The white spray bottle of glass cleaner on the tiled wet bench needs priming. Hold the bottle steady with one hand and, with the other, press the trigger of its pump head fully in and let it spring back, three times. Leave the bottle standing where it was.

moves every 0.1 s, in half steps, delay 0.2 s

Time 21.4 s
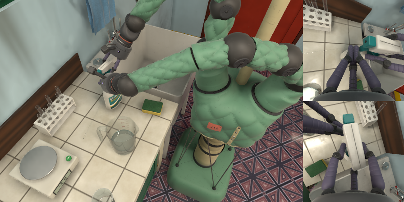C552 R453663418449580469414453522042e545550437 L447666404444558560506431572002e562596372

L526440383
L535438389
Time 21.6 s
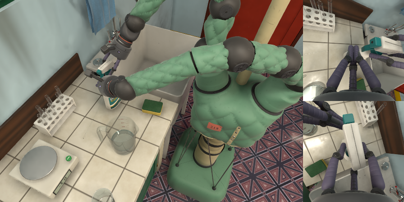C552 R453663418449580469414453521042e545550437 L446664399445557560506431572002e561598369

L528454425
L517474464
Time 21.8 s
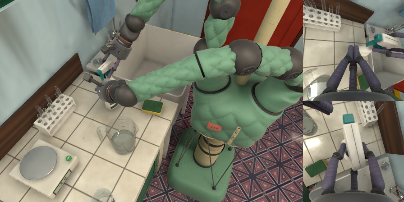C552 R453663418449580469414453521042e545550437 L448659388444557560506430571002e564596364

hold
hold
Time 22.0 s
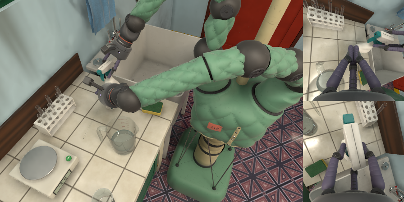C552 R453663418448580469414453521042e545550437 L451655382444557560506430572002e567593360

hold
hold
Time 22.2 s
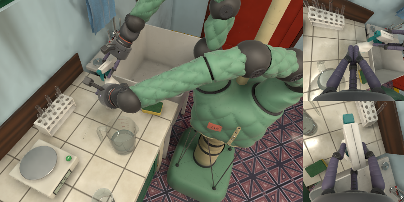C552 R453663418449580469414453521042e545550437 L451655381445557560506430572002e567593359

R500484500 L502498500500500500540
R494472501 L502498500500500500540
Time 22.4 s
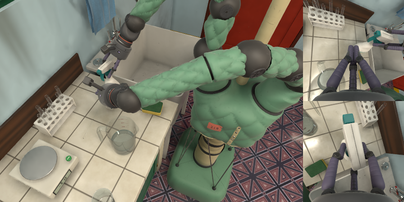C552 R453663418449580469414453521042e545550437 L451655381445557560506430572002e567593359

R473458507498502500500 L504496501500500500540
R451454518500506502500 L504494501500500500540
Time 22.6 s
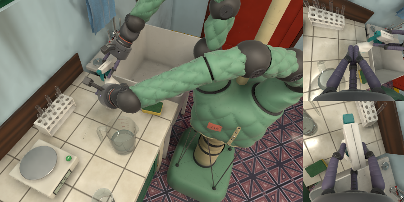C552 R453663418449580469414453521042e545550437 L451655381445557560506430572002e567593359

R420462526500510502500 L505496503500500500540
R396476531498514502500 L502498502500500500540
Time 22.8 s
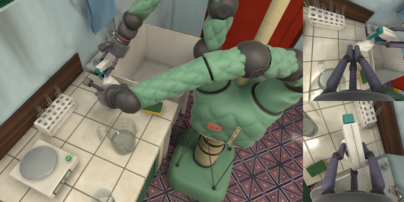C552 R450660418449580469414454522042e545550437 L451655381445557560506430572012e567593359

R380486534498516502500 L502498502500500500540
R379492536498516502500 L504496501500500500540
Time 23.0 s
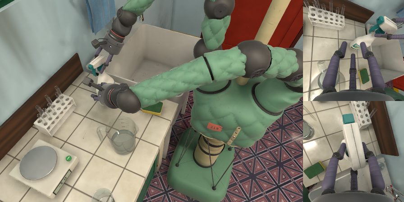C552 R443658420448580470415454524042e542549437 L451655381445557560506430572042e567593359

R391494534500514502500 L504496501500500500540
R406500529500512502500 L506494501500500500527
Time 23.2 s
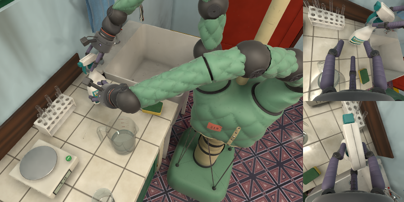C552 R432658423447580472416454528042e534551438 L450655381445557560506430572066e567593359

R433510521500510502500
R458520514
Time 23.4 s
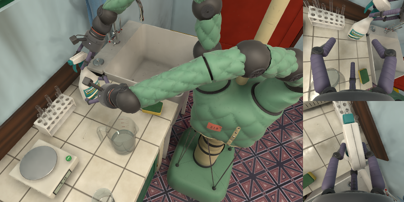C552 R423658426446580474417454532042e526553439 L450655381445557560506430572101e567593359

R481522508500504502500 L504496501
R495516505
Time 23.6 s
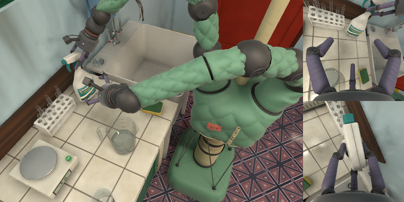C552 R417660428445580476418454534042e521556439 L451655381445558560506430572102e567593359

R503508504
hold
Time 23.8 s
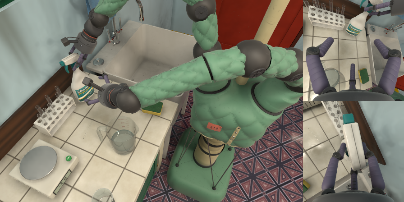C552 R415662428444580477419453534042e518557439 L451655381445558560506430572102e567593359

hold
hold
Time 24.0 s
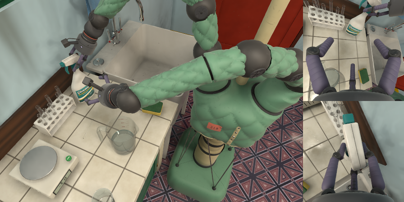C552 R415663428444580477419453535042e517558439 L451655381445558560506430572102e567593359

hold
hold
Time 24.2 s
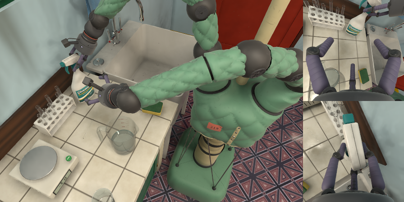C552 R415663428444580477419453535042e516558439 L451655381445558560506430572102e567593359

R504492501
hold
hold
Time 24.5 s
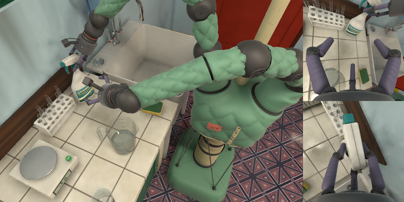C552 R415663428444580477419453535042e516558440 L451655381445558560506430572102e567593359

hold
hold
